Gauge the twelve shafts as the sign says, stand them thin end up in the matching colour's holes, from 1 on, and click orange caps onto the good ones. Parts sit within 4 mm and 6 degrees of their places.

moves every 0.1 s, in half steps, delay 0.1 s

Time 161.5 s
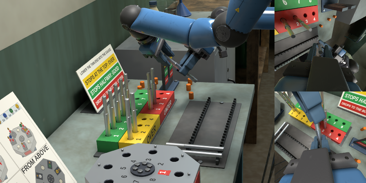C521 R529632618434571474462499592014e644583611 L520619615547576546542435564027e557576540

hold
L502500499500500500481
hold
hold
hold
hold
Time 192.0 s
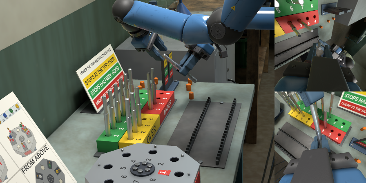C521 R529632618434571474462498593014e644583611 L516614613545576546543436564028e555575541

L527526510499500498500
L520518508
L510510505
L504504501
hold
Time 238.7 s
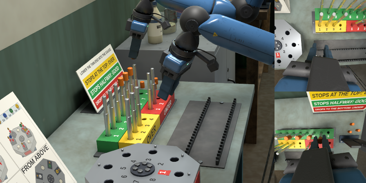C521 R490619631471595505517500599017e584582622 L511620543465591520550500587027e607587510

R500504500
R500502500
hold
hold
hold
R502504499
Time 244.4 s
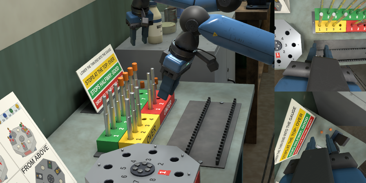C521 R495622687490596528594500535038e573574638 L511620543465591520550500587027e607587510

hold
R500500500
hold
hold
hold
R500502500 L500502500
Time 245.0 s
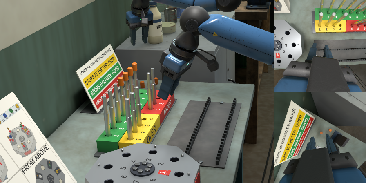C521 R495622687490596528594499535038e573574638 L511620543465591520550500587027e607587510

R500512500e500514500 L500512500e500514500
R500524500e500530500 L502526499e500528500
R500538500500502500500e502540499 L502538499e502540499
R500548500e502542499 L500546500e502542499
R500554500e502544499 L498554501e502542499
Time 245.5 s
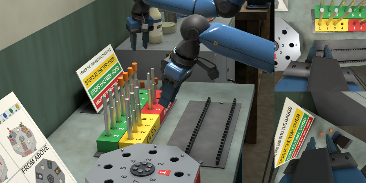C521 R495630687490595528594500534038e573582638 L512628543465591520550500587027e607594510

R500546500e502542499 L500548500e502542499
R501538497e502542499 L502540499e500540500
R501538497e502542499 L500538500e500540500
R500540500e500540500 L500538500e500540500
R500538500e501540502 L500538500e500540500
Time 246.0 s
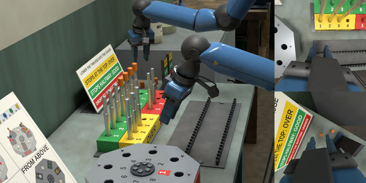C521 R495643687490595528594500534038e574593638 L511640543465591520550500587027e607605510

R500540500e500540500 L500540500e500540500
R500540500e502542499 L500540500e500540500
R500540500e500542500 L500540500e500540500
R500538500e500542500 L500538500e500540500
R500534500e500540500 L500534500e500540500
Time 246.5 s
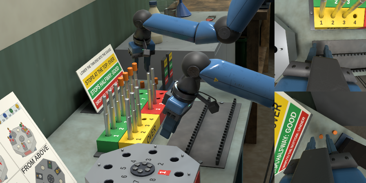C521 R495654687490595528594500534038e573605638 L511652543465591520550500587027e607617510

R500524500e500538500 L500524500e498540501
Le498522501
R500502500 L500502500
hold
L502502499
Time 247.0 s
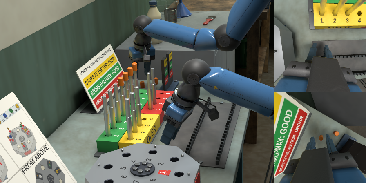C521 R495657687490595528594500534038e573609638 L511655543465591520550500587027e606622510

hold
hold
R500504500
R502510499
R502520499
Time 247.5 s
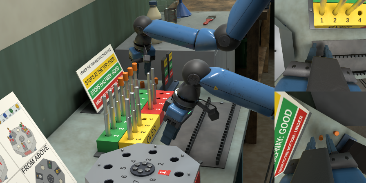C521 R495658687490595528594500534038e573609638 L511655543465591520550500587027e607622510

R502530499
R501534497498500501500
R501534497
R502528499
R502518499
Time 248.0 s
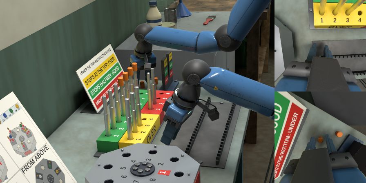C521 R496666687490596527594500534038e574610638 L511655543465591520550500587027e607622510

hold
hold
R500500500501498502462
hold
R502500499500500500500
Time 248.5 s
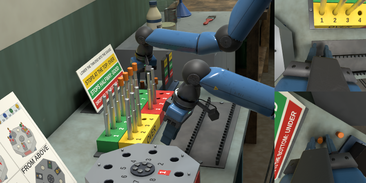C521 R496667687489596527594501535038e575610638 L511655543465591520550500587027e607622510

R500498500
hold
hold
hold
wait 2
R500492500
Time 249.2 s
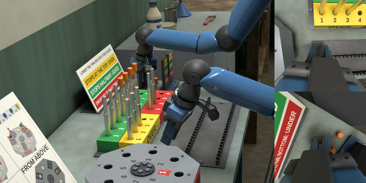C521 R496667687489596527594501535017e575610638 L511655543465591520550500587027e607622510

R501480497
R498462488500496500500
R494448475501492502500
R489438455503486503500
R484438434504478505500
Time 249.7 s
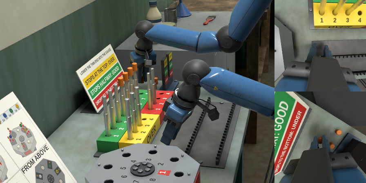C521 R495658683487595527592501539017e576611635 L511655543465591520550500587027e607622510

R482438422504474505500
R481438418504474507500
R480440416504474507500
R478440417504472507500
R478438417504472505500
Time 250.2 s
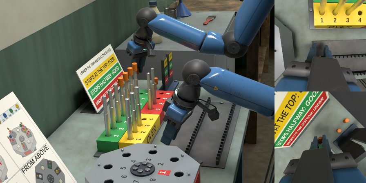C521 R489641661475593527580504560017e578613627 L511655543465591520550500587027e607622510

R480438416502472506500
R480438416502472506500
R480440416503474503500
R481444413501474497500
R483448411500472494500
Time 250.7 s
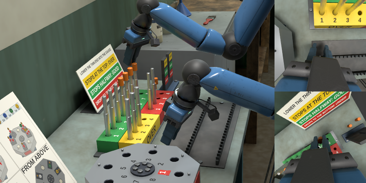C521 R484624638465591522562505579017e572611620 L511655543465591520550500587027e607622510

R482460409499472492500
R481474405497472492500
R481488399497472492500
R482498396499474492500
R481502394500474494500
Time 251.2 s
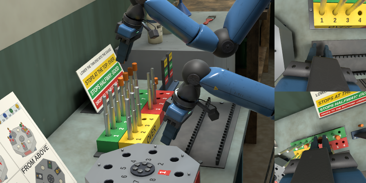C521 R479616611467594512539502592017e564605611 L511655543465591520550500587027e607622510

R480502397498472494500
R484504408498476494500
R488506426498480494500
R491508454499488496500
R496512480499494498500
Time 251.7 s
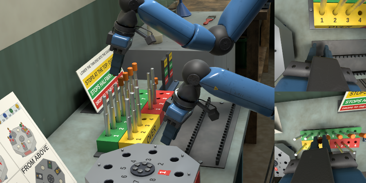C521 R475618587471595505518500598017e559600603 L511655543465591520550500587027e607622510

R500510494
R502506499
hold
R500502500
hold
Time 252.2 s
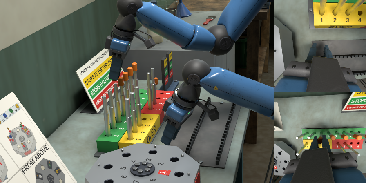C521 R474620586471596504517501599017e560601602 L511655543465591520550500587027e607622510

hold
hold
R500504500
R502510499
R502516499
R502520499
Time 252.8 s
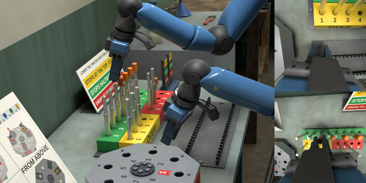C521 R474621585471596504517501599017e560601603 L511655543465591520550500587027e607622510

R502524499
R500528500
R500530500
R500532500
R500530500
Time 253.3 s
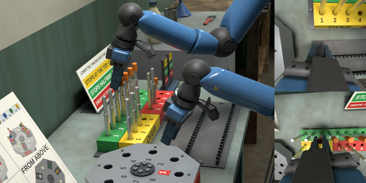C521 R474629585471595504517501599017e563603603 L512655543465591520550500587027e607621510

R503534501
R501536502
R501534502
R499524503
R501512502
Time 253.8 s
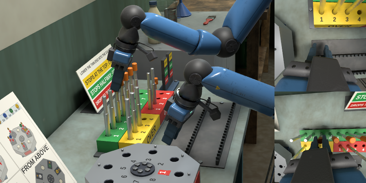C521 R475629585469595504517501599017e563604603 L512655543465591520550500587027e607621510

R501502502
R500492500
R500490500
hold
hold
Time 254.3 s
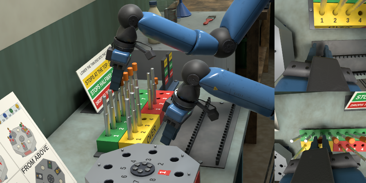C521 R474628585471596504517501599017e562603603 L511655543465591520550500587027e606622510

R502496499
hold
hold
R502500499
R502504499500500500515
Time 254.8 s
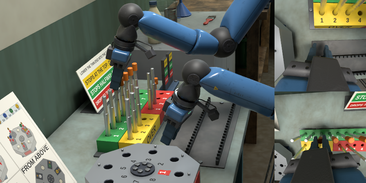C521 R474628585471596504517501599017e562603603 L511655543465591520550500587027e607622510

R502506499
R502504499
hold
hold
R501492502
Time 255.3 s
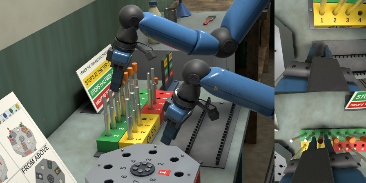C521 R475629585471596504517501599032e563603603 L511655543465591520550500587027e607621510

R499482504
R500466513499502498500
R498456526498502494500
R491464556499506490500
R484484585499510485506
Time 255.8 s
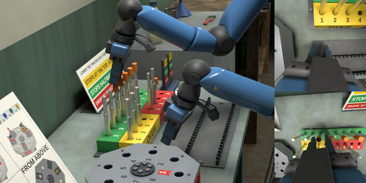C521 R474621590473596504518501598032e558600605 L512655543465591520550500587027e607621510

R481504599500512481500
R484516602501512478500
R496526601502514480500
R507536595501512483500
R503548590497508491500
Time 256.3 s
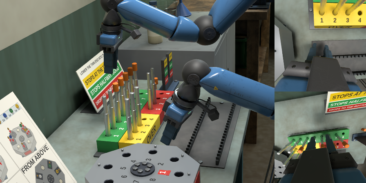C521 R471625617492599506529496596038e551594617 L511655543465591520550500587027e607622510

R493558585496506499500
R486564583493502504500
R481566580492500507500
R480566578492498509500
R482566580492498509500
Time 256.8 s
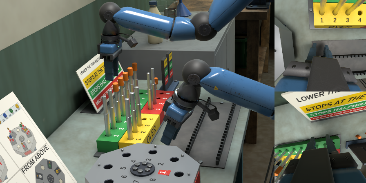C521 R468643642491600499532503595038e551594629 L511655543465591520550500587027e607622510

R491564581492498507500
R504560581491498503500
R529550579490500495500
R555534575490504484500
R581514559493508473500
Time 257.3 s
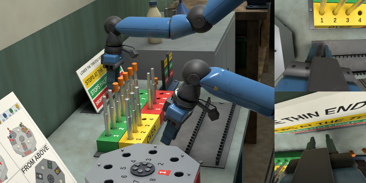C521 R471658662492599491532511594038e551590642 L511655543465591520550500587027e607622510

R597496543496508468500
R605486530497508465500
R606482526496508463500
R599486532496510463500
R589494538495510466500
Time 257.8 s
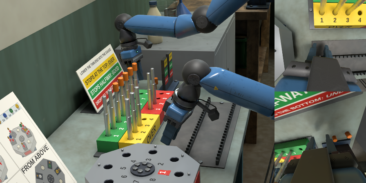C521 R497656673521597486541504591038e557594648 L512655543465591520550500587027e607622510

R560502535496506476500
R530506528498502488500
R511504513
R503502503
R500500500
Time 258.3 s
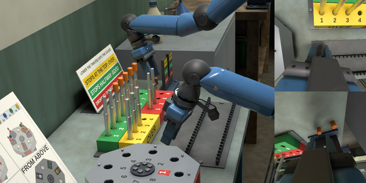C521 R508657680534592482545501589038e558593652 L511655543465591520550500587027e607622510

hold
hold
R500508500
R499518498500502500500
R499532498
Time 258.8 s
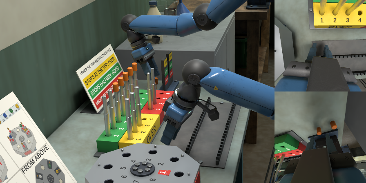C521 R508659680534592482546500589038e557592652 L511655543465591520550500587027e607622510

R501542497
R501536497
R499524498
hold
R500502500
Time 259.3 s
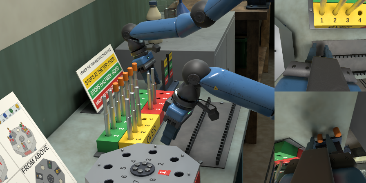C521 R508667679534592482546500589038e555590653 L511655543465591520550500587027e607622510

hold
R502500499500500500462
hold
hold
hold
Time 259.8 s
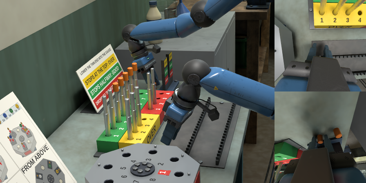C521 R508667679534592482546500589018e555590653 L511655543465591520550500587027e607622510

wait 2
R500498500
R500488500
R497478499
R491462486501504502500
R482452470502508506500
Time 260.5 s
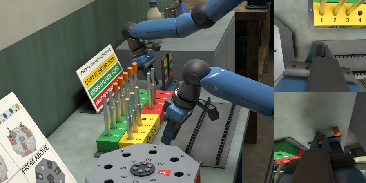C521 R507662678533593482547500588017e557592651 L511655543465591520550500587027e607622510

R461458458502510512500
R438470453504512518500
R418480458505512521500
R408488465506510525500
R406490466506508525500
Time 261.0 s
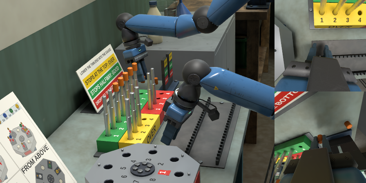C521 R492655668518597483554505584017e554592645 L512655543465591520550500587027e607622510

R410486458504508526500
R420474449504514526500
R430460441502522525500
R442446439500528519500
R449434441501532515500
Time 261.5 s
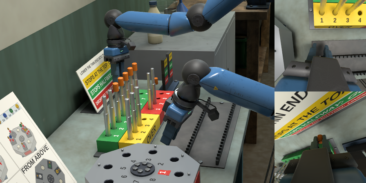C521 R470648655493599486564515575017e550591638 L511655543465591520550500587027e607622510

R458430443499536509500
R466428442497536503500
R471428440495536497500
R479430437492538496500
R484430434492538494500
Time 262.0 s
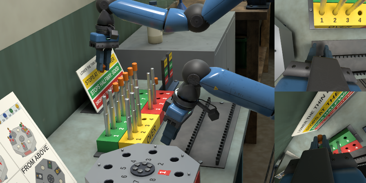C521 R460628638485598488585519549017e545587631 L511655543465591520550500587027e607622510

R486432427492536494500
R487438418489534493500
R492448408485532492500
R501466396484526491500
R512488391484520489500
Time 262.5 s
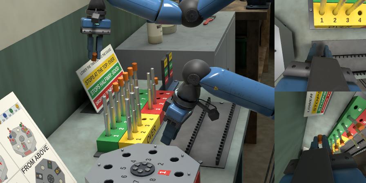C521 R457612616487598483597516518017e540581621 L511655543465591520550500587027e607622510

R521504392481516487500
R531514392481514487500
R539520396483510487500
R543524403482504485500
R540526423484500489500
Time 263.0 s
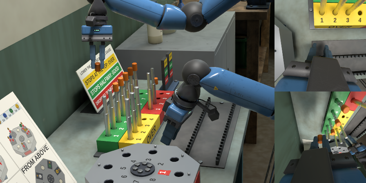C521 R464615586495595469600506503017e543585611 L511655543465591520550500587027e607622510

R535526448487498492500
R523518473492496494500
R511510490
R503504497
hold
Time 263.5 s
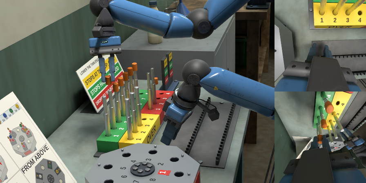C521 R471620576502592461600500505017e546588609 L511655543465591520550500587027e607622510

hold
R501500502
hold
hold
hold
R501500496
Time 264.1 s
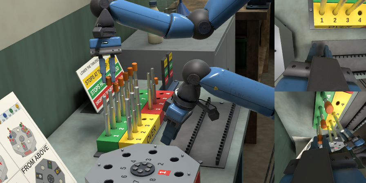C521 R471620576502592461600500505017e546588609 L511655543465591520550500587027e607622510

R501502491
R501506489
R502510487
R503514489
R502518493
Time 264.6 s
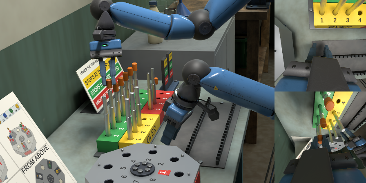C521 R471623573502592461600500504017e547589608 L511655543465591520550500587027e607622510

R501522496
R499526498
R500530500
R501530502
R500528500
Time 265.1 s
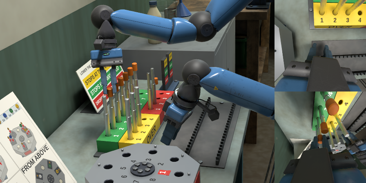C521 R471628573501592461600500505017e548590608 L512655543465591520550500587027e607621510

R503532501
R503534501
R500532500
R498524501
R500514500
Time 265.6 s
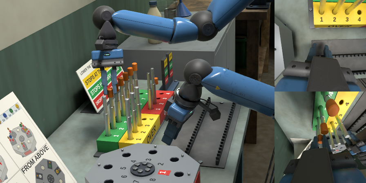C521 R471628573501592461600501505017e548590608 L512655543465591520550500587027e607621510

R500502500
R502490499
R502482499
R502478499
R500484500
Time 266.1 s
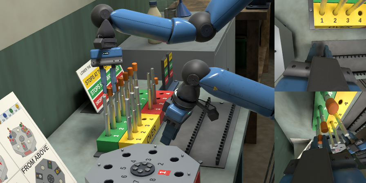C521 R471626573502592461600500505017e547590608 L511655543465591520550500587027e606622510

R500492500
R501494502
hold
hold
hold
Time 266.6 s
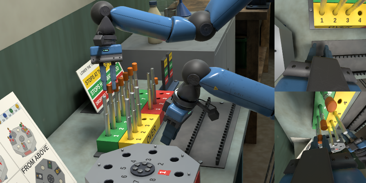C521 R471625573502592461600500505017e547590608 L511655543465591520550500587027e607622510

R502506499
R502512499500500500515
R500516500
R500516500
hold
hold
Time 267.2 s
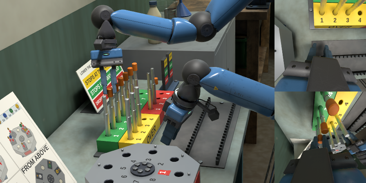C521 R471629573502592461600500504031e548590608 L511655543465591520550500587027e607622510

R500488500
R501476502
R501462515501496502500
R501454534504490505500
R496464563506484513500
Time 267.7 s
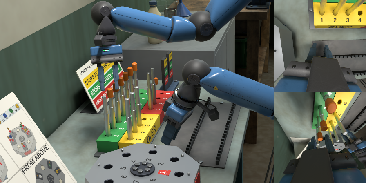C521 R471622575501592462600501507032e547589609 L511655543465591520550500587027e607622510

R493482591508484518506
R489492607509486520500
R487492612510490522500
R489496613512492523500
R493502612512492523500
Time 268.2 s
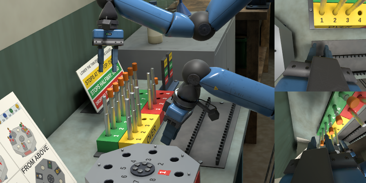C521 R469618602488594469596519520037e550594620 L511655543465591520550500587027e607622510

R501512609512492523500
R508518607516490522500
R518524597516486518500
R525526588518482515500
R535530579521478512500
